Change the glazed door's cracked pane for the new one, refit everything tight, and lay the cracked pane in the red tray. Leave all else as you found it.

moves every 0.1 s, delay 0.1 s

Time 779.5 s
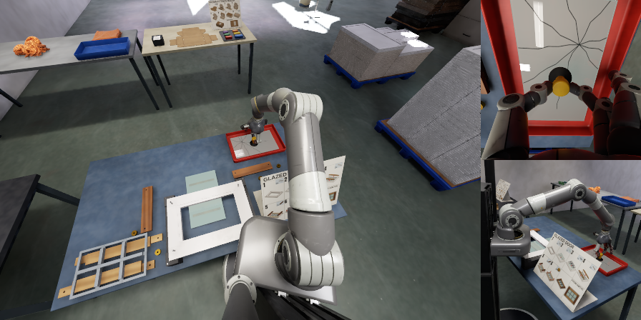C556 R524703430497600507473493596025t500475675i530595676m500523678r470595676e543576346 E511557

R504501490515500505500t500530487m500451471
R503502489515500505500
R503504490515500505500
R503505489515500505500
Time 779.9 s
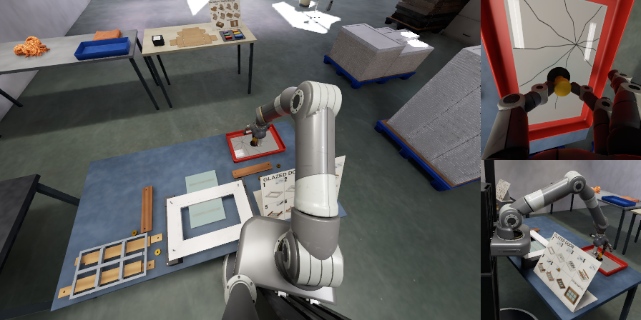C556 R525703427491595530474469591025t500478673i530595676m500526679r470595676e548565341 E511557

R504505489515500505500t500525489m500448468
R503504489514500504500
R502500492509501503500t500522491m500446467
R501497497
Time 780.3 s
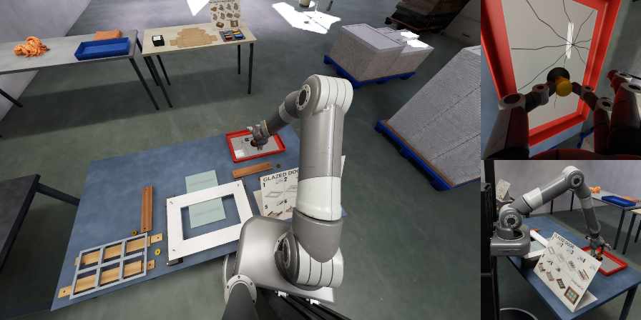C556 R526702424486587547477451584025t500478673i530595676m500526679r470595676e548560338 E511557

R500491500t500525490m500446467
R499484501499499500500t500528488m500448468
R499481503493499498500m500450470
R499484507486500495500
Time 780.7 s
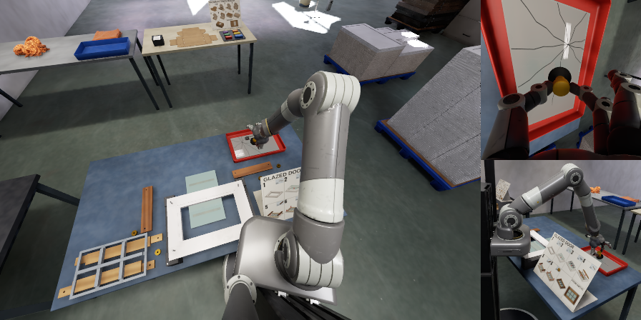C556 R525696425487589543476455586025t500475675i530595676m500523678r470595676e550557336 E511557

R498486510483500494500e491506505
R497485509482500494500e486511509
R496484508481500495500e485517513
R497485509482500494500e484523516
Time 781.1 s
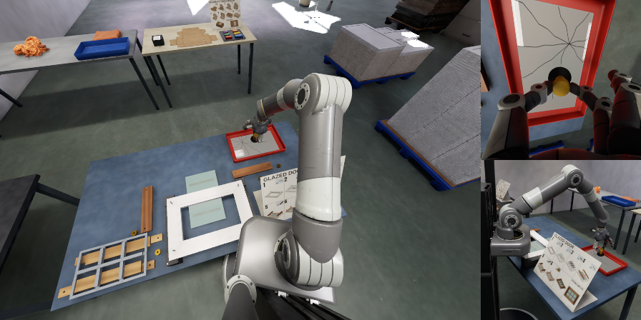C556 R525690428494598518473481594025t500475675i530595676m500523678r470595676e545562339 E511557

R497489508485500495500e485524515
R498491506489500496500
R499494503493500498500
hold
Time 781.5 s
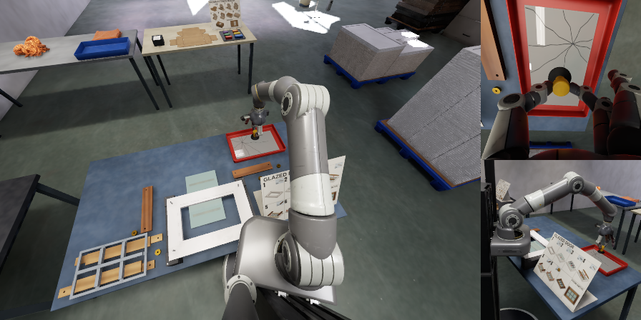C556 R524686430499600500472500596025t500475675i530595676m500523678r470595676e540570344 E511557

hold
hold
R499490499
R496479496
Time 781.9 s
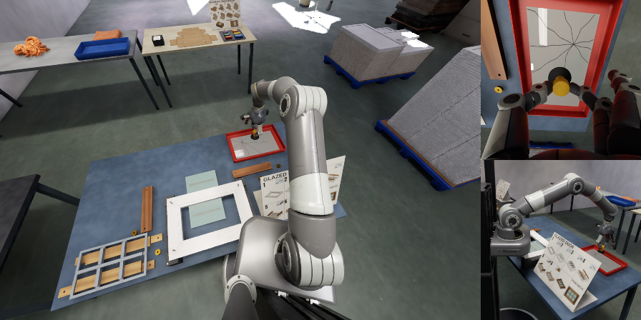C556 R524684430499600500472500596025t500475675i530595676m500523678r470595676e540570343 E511557

R485473486
R473474475
R462483468
R457493463499501499500
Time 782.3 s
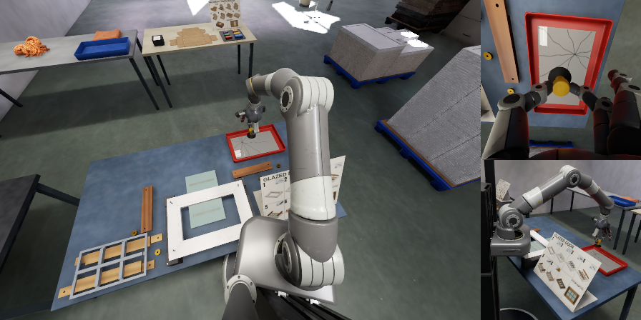C556 R512674421499600501472499596025t500475675i530595676m500523678r470595676e536558336 E511557

R457498461
R457498461
R456498460
R456498461
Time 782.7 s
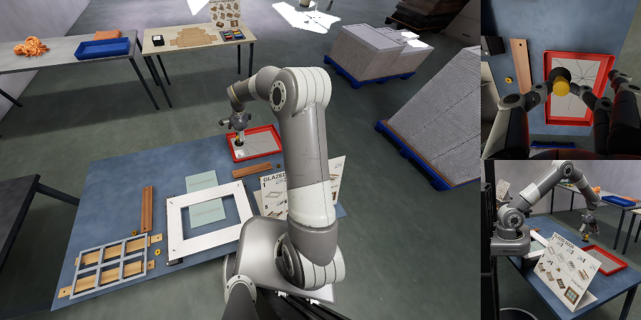C556 R492673403500600500473500596025t500475675i530595676m500523678r470595676e527550328 E511557

R456498461
R457498461
R456498461500501501500
R456498461
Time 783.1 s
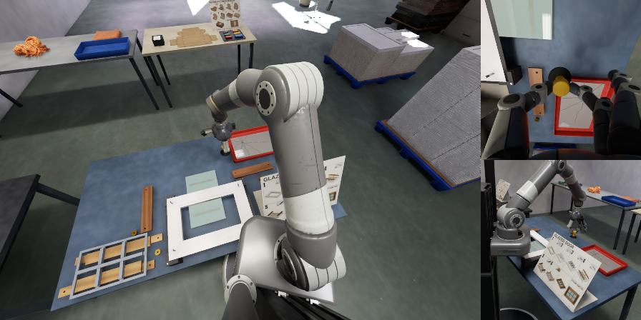C556 R472673386500600500474500597025t500475675i530595676m500523678r470595676e518545321 E511557

R456497461499500500500
R456498461
R456498461
R459501462
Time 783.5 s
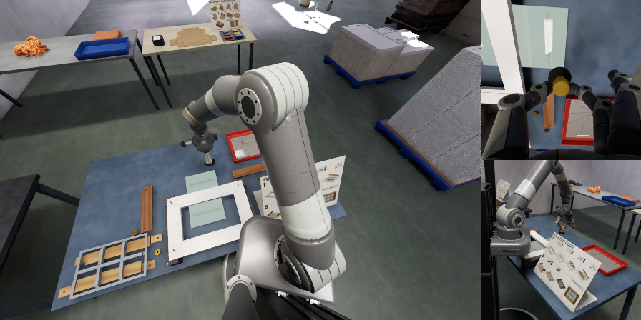C556 R452672369500600499474501597025t500475675i530595676m500523678r470595676e509543314 E511557

R467514470
R477528480
R488531491
R497525497
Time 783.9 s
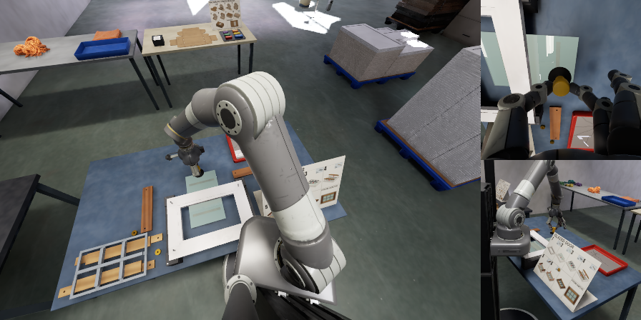C556 R441682359500600499474501597025t500475675i530595676m500523678r470595676e500548314 E511557

R501513499
hold
hold
hold
R501509500503501501500
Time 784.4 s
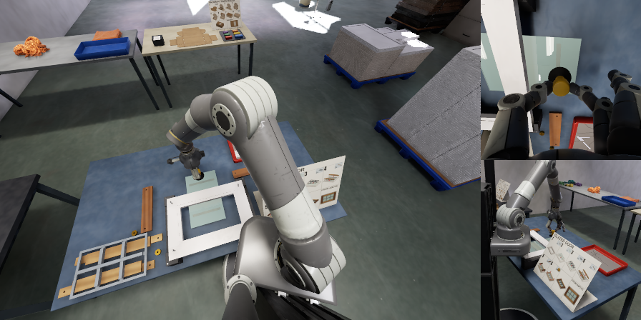C556 R441685359500600499474501597025t500475675i530595676m500523678r470595676e499549315 E511557

R501520500505501502500
R500526500505500502500
R501526501505500502500
R501522499
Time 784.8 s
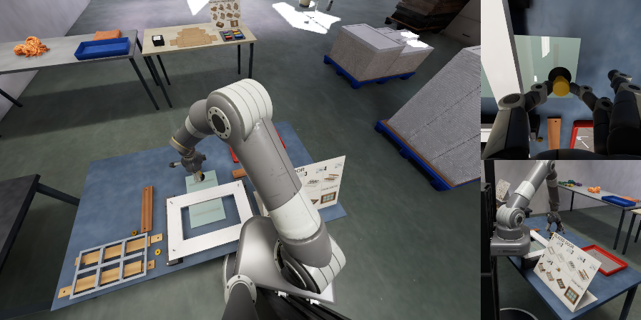C556 R441694360498600506475494597025t500475675i530595676m500523678r470595676e495552316 E511557

R501515500
R500511500
R500508500
R500504500
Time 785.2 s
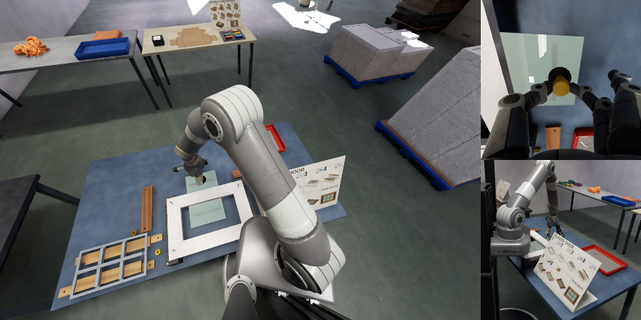C556 R441701360497600507475492597025t500475675i530595676m500523677r470595676e493555317 E511557

hold
hold
R500501500
R500498501
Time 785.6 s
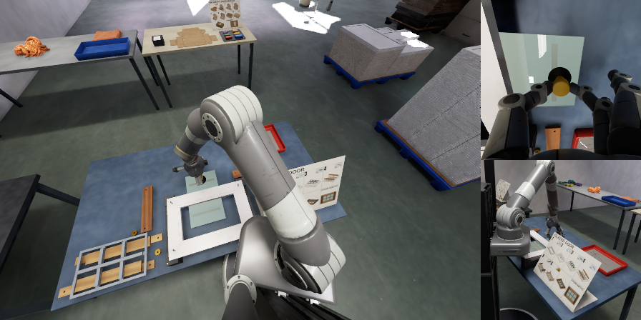C556 R441700360497600507475492597025t500475675i530595676m500523677r470595676e493555317 E511557

R498498506
R497498512
R496498515
R496498515
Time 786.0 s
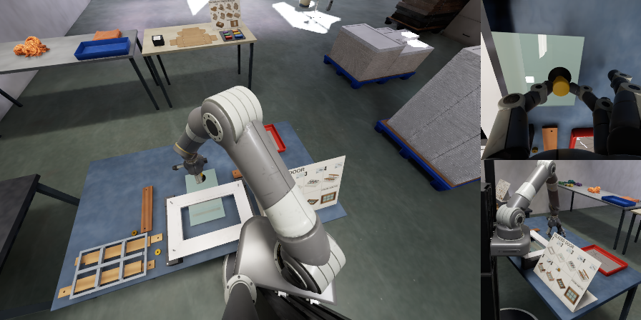C556 R440700364497600507475493597025t500475675i530595676m500523677r470595676e494557319 E511557

R496497515
R496497515
R496498515
R496499514
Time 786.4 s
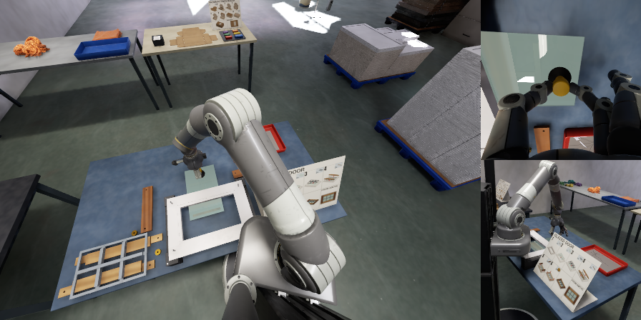C556 R438700371497600507475493597025t500475675i530595676m500523677r470595676e494560322 E511557

R497500511
R500502505502500501500
R501502499507500502500
R502502494513500503500
